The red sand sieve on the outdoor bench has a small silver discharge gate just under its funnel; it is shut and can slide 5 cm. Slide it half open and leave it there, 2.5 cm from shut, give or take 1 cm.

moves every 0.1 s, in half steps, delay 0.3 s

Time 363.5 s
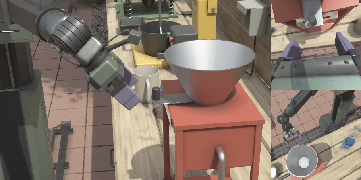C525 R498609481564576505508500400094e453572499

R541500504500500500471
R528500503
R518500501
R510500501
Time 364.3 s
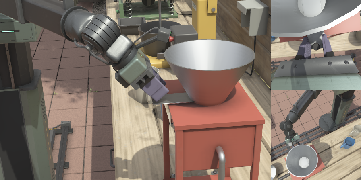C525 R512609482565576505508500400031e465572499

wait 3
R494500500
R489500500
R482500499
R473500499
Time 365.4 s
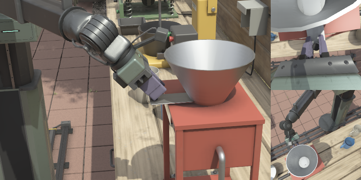C525 R510609482565576505508500400017e463572499

hold
hold
R489500500
hold
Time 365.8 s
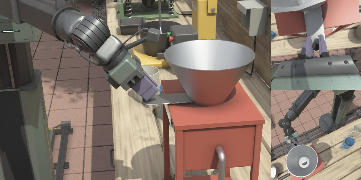C525 R506609481565576505508500400017e459572499

hold
R499500499
hold
hold
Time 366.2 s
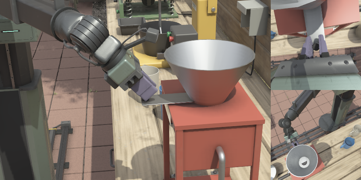C525 R506609481565576505508500400017e459572499

hold
R500500500
hold
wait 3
R500500500500500500514
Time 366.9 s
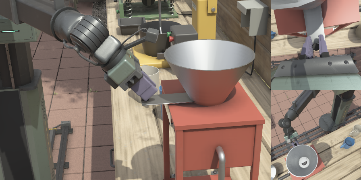C525 R506609481565576505508500400017e459572499

hold
hold
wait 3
R492500500500500500540
R476500499500500500540
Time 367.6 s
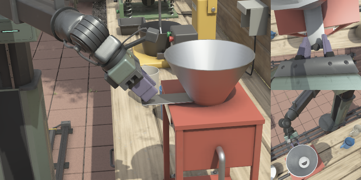C525 R506609481565576505508500400031e459572499

R455500498500500500540
R435500495500500500534
R421500492
R418500492
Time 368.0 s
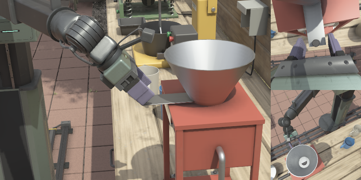C525 R500609481565576505508500400071e454572499

R428500494
R450500496
R472502497
R487502499
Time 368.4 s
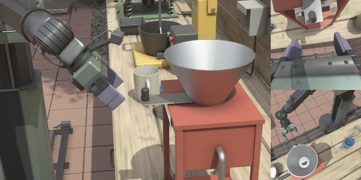C525 R484608480565576505508500400093e439572499

hold
R500500500
hold
hold
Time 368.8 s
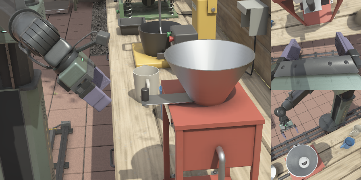C525 R480609479565576505508500400093e435572498

hold
hold
hold
hold
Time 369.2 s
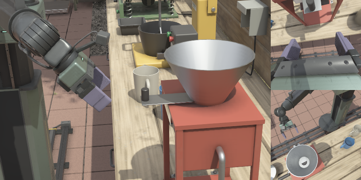C525 R480609479565576505508500400093e435572498

hold
hold
hold
hold
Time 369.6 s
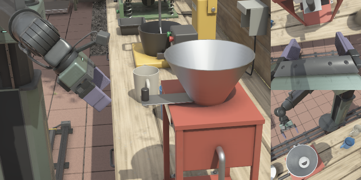C525 R480609479565576505508500400093e435572498

done
